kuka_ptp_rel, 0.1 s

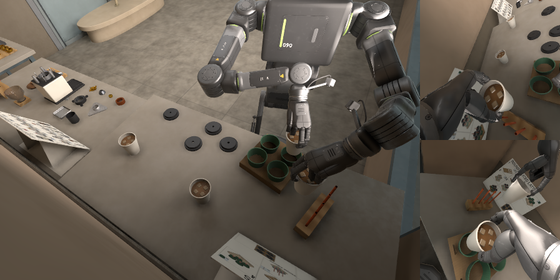R joints 70 15 -81 116 37 -95 78, 393 51 196, 0 0 -100, 97 26 0, 72, tips 15 4 125, 24 92 125, 6 92 126, -10 43 56, -22 42 51. L joints 72 15 -41 59 73 -86 -38, 601 79 280, 0 0 -100, -35 94 0, 72, tips 15 -5 125, 24 -92 125, 6 -91 125, -10 -42 56, -22 -41 51. Torso joints 386. Base. Camera 967 -59 847, -58 -24 -78, -28 96 -9

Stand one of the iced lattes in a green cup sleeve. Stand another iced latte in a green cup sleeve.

R: PTP_REL {A1 -1.42, A2 0.38, A3 -1.26, A4 -0.15, A5 -1.86, A6 1.11, A7 0.31}
R: GRIP(57.1)
L: GRIP(57.3)
L: SET_thumb({thumb_x 1.8, thumb_y 0.1, thumb_z 0.9})
